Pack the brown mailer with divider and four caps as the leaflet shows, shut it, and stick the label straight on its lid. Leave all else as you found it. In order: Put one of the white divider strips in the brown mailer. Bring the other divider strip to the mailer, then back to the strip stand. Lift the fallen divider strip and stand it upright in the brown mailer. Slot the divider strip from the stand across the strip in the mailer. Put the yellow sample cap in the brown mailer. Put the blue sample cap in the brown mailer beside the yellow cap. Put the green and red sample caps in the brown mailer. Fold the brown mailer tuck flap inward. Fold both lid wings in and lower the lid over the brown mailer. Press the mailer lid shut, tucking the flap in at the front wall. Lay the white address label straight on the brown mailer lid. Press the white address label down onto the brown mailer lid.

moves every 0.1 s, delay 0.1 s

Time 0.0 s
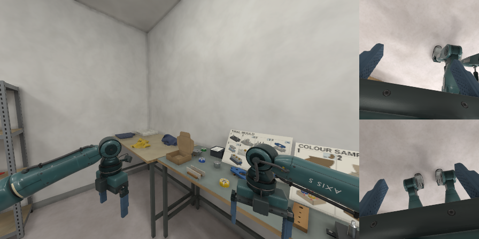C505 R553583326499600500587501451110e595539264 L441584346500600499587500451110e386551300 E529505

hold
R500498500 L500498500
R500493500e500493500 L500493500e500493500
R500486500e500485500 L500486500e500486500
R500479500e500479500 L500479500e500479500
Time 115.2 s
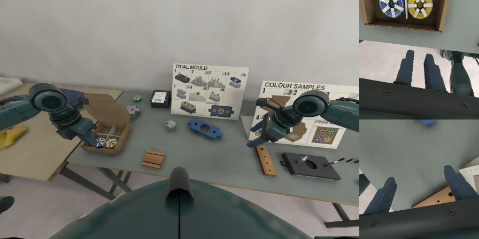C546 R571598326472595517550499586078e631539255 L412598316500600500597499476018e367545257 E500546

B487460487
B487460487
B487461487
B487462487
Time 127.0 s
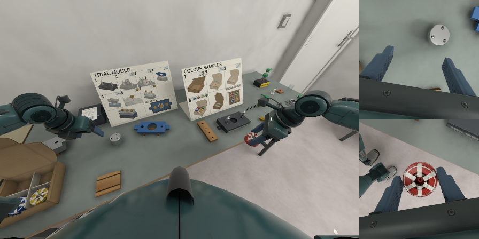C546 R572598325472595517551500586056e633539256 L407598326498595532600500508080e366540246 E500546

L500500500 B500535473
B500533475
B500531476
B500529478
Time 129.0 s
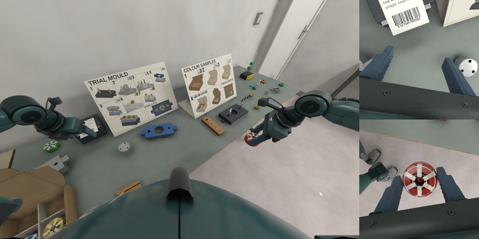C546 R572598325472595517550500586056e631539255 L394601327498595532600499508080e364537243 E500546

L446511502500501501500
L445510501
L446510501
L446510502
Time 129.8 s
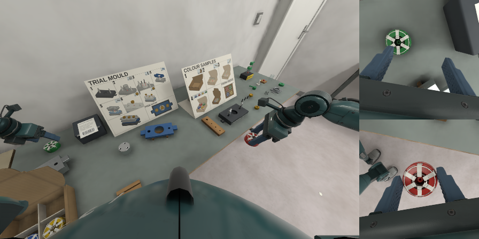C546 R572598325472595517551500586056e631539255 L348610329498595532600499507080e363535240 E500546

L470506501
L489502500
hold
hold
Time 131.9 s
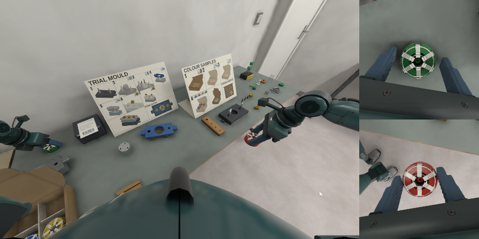C546 R572598325472595517551500586056e631539255 L340627332498594533600500506072e365546249 E500546

hold
L500500500500500500496
hold
L500500500500500500496
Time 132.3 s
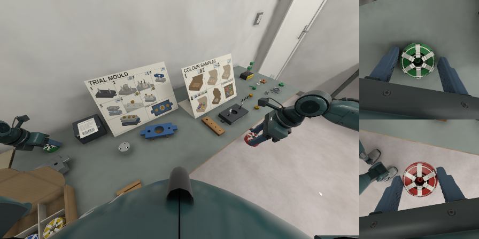C546 R572598325472595517551500586056e631539255 L340627332498594533600500506064e365546249 E500546

hold
L500500500500500500496
hold
L500500500500500500496
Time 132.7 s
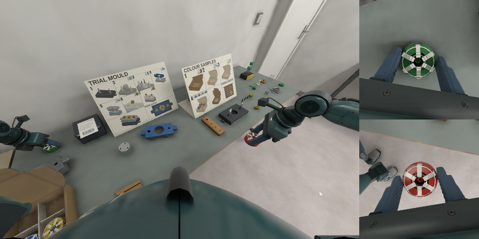C546 R572598325472595517551500586056e631539255 L340627332498594533600500506056e365546249 E500546

hold
L500500500500500500496
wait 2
R484500505500508500500 L499486500
R469500510500516500500 L499472500
R462500512500519500500 L501467500
R464500511501518500500 L505469500
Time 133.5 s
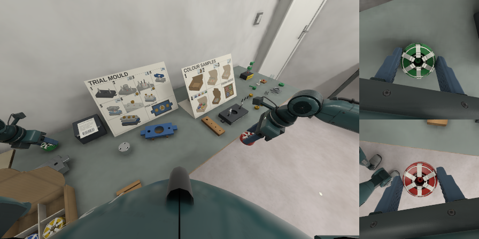C546 R566598327474595519560500580056e629540260 L339621332498594533600500506055e365544248 E500546

R478499507501511500500 L518472501500503500500
R492499503 L533474502500506500500
L544477502499508500500
L549479502500509500500
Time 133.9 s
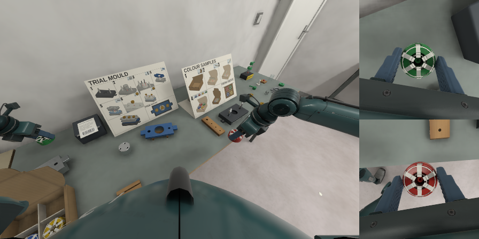C546 R556598330478595524573500569056e626543268 L347609333499594533600501502055e364538243 E500546

L550480502500509499500
L549480502500509499500
L550479503499509500500
L550480503499508500500
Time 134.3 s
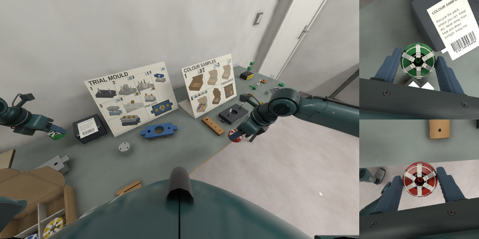C546 R556598330478594524573500569056e626543268 L365601333502594533600501491055e363536241 E500546

L550480503500508499500
L549481502500509499500
L550480502500509499500
L550480502500508500500e502505520
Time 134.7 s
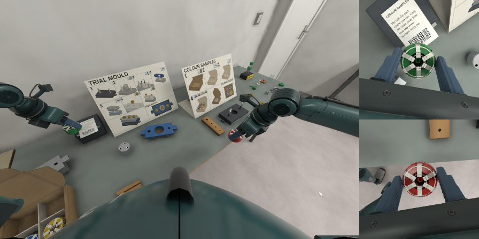C546 R556598330478594524573500569056e626543268 L389592334507594532597501477055e364538245 E500546

L550480502500508500500e505507524
L549479502500509500500e507510528
L549481501499509499500e509510531
L549480503500508499500
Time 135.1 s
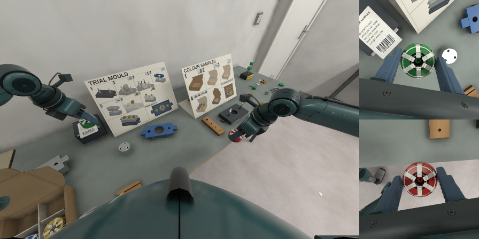C546 R556598330478594524573500569056e626543268 L410583335511595531594501465055e366542254 E500546

L550480502500508500500
L550480502500509500500
L549480502500509499500
L549480502499508499500
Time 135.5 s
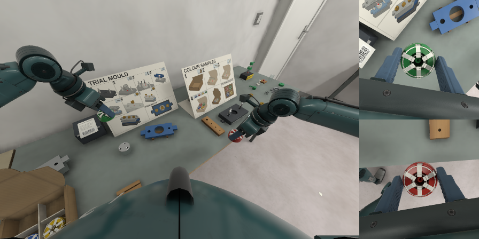C546 R556598330478594524573500569056e626543268 L431574336514595529588501453055e372545270 E500546

L550480502499508500500
L550480502500509500500e529493539
L550480502500509499500
L550479501500509499500
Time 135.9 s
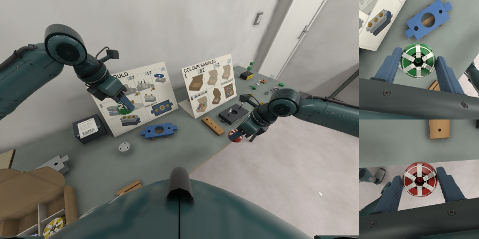C546 R556598330478594524573500569056e626543268 L452565337518595526582501443055e383544287 E500546

L550479501500508500500
L546481501500508500500
L529489501
hold
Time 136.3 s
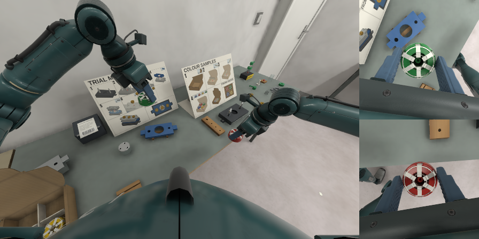C546 R556598330478594524573500569056e626542268 L473556337521595524574500433055e399539301 E500546

hold
hold
L500499500
B497503505
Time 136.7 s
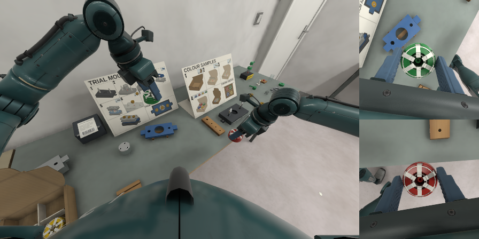C546 R556598330478594524573500569056e626542268 L476556337522595524574500432055e401539303 E500546

B491508515
R499499499500501500500 B485514527
B479519537
B473523546
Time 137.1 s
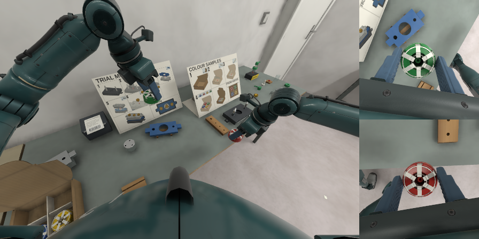C546 R556598330477594524573500568056e626542268 L476555337521595523574500432055e401539302 E500546

B468527554
B464530561
L499500499 B462532565
R500500500 B460533568
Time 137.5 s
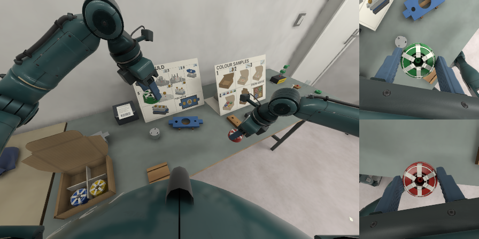C546 R556598330478594524573500568056e626542268 L476555337522595524574500432055e401539303 E500546

B459534570
B459533569
B460533568
B464530562
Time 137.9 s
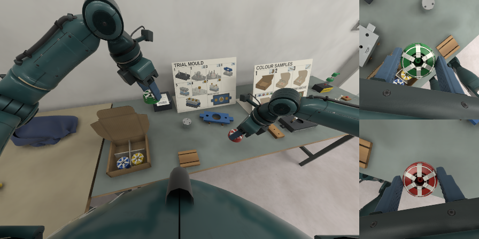C546 R556598330478594524573500568056e626542268 L476556337522595524574500432055e401539302 E500546

B467528557
B472524549
B476520541
B483515531
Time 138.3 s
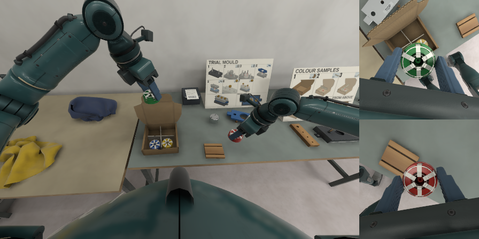C546 R556598330478594524573500568056e626542268 L476555337522595524573500432055e401539303 E500546

B489510520
B495505509
hold
hold
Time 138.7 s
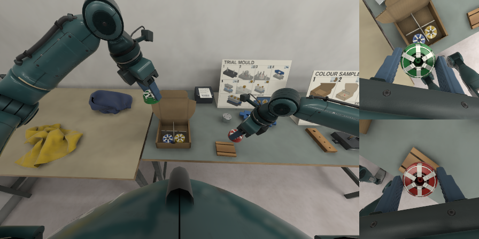C546 R556598330478594524573500568056e626542268 L476555337522595524573500432055e401539303 E500546

hold
hold
hold
hold
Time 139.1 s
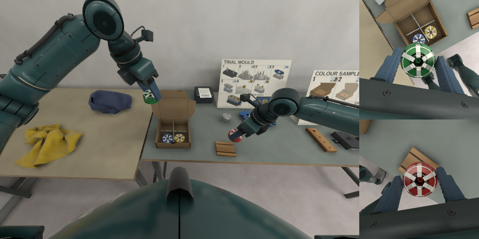C546 R556598330478594524573500568056e626542268 L476555337522595524574500432055e401539303 E500546

L506520506
L513540512
L516549515
L516548515
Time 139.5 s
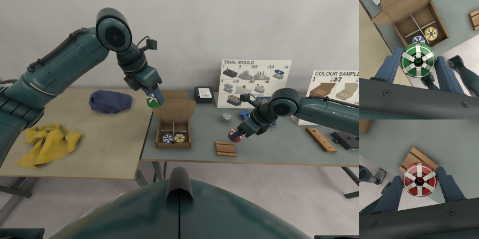C546 R556598330478594524573500568056e626542268 L478564340521595523574500432055e402543303 E500546

L515548514
L515548514
L515548515501501500500
L515549515
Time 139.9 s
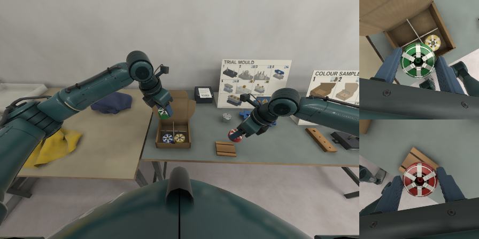C546 R556598330478594524573500568056e626542268 L484582345522595523574500432055e407553304 E500546

L515547514
L515545513e515517500
L509528508e509509500
L503510503
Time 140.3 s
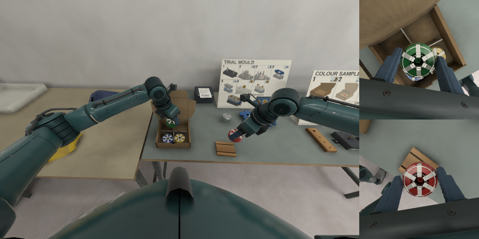C546 R556598330478594524573500568056e626542268 L490602351522595523573500432055e413562304 E500546

hold
hold
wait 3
L500499501
hold
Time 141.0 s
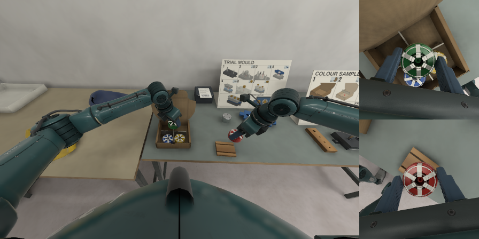C546 R556598330478594524573500568056e626543268 L492607353522595524573500431055e414562304 E500546

hold
hold
L509504506500498499500
L518509512500496499500
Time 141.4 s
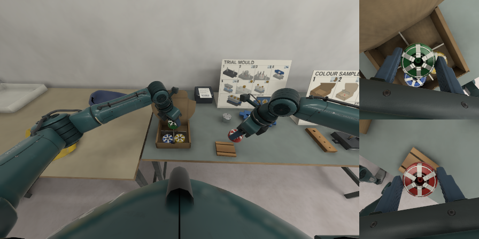C546 R556598330478594524573500568056e626543268 L492607353522595524573500432055e414562304 E500546

L520512514499496500500
L516513512500496500500
L509515508
L504516503
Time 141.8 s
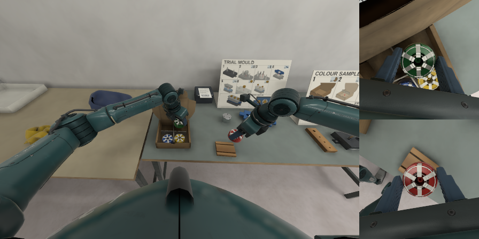C546 R556598330478594524573500568056e626543268 L500612359521595525577499436055e423564306 E500546

L501510501
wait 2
L500500500
L500502500
L500505500
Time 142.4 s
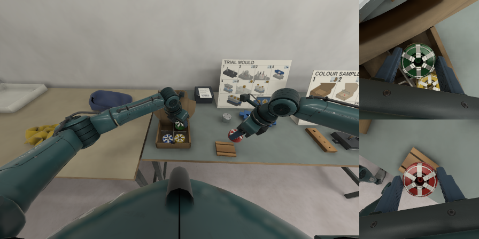C546 R556598330478594524573500568056e626543268 L501615359521594525577500436055e425566306 E500546

L500506500
L500506500
L500505500
L500505500
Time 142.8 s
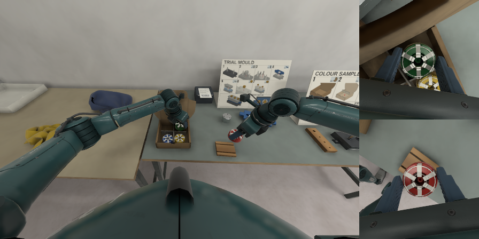C546 R556598330478594524573500568056e626543268 L501618359521594525577499436055e425567305 E500546

L500506501
L500506500
L500506500
L500506500
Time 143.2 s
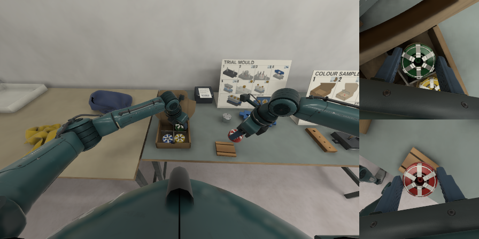C546 R556598330478594524573500568056e626543268 L501620359521594525577499436055e425568305 E500546

L500506500
L500506500
L500506500
L500506500
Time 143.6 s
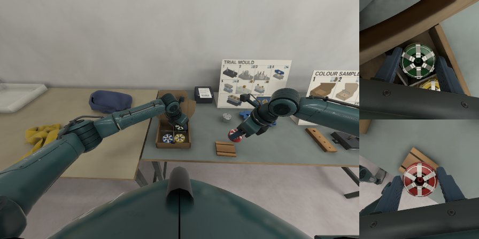C546 R556598330478594524573500568056e626543268 L501623359521594525577499436055e426569304 E500546

L500505500500500501500
L500505500
L500506500
L499506500
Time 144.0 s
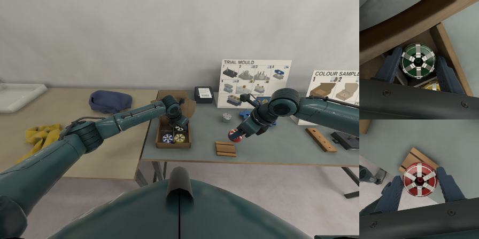C546 R556598330478594524573500568056e626543268 L501625359521595525577500436055e427570304 E500546

L500500500
hold
hold
hold
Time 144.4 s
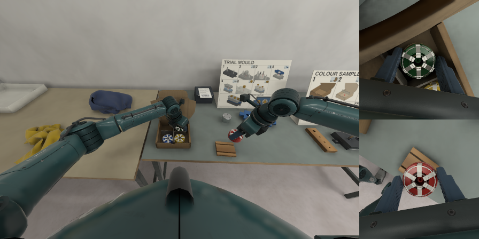C546 R556598330478594524573500568056e626543268 L501626360520595525577500436055e427570304 E500546

hold
hold
L500500500500500500510
L500500500500500500505
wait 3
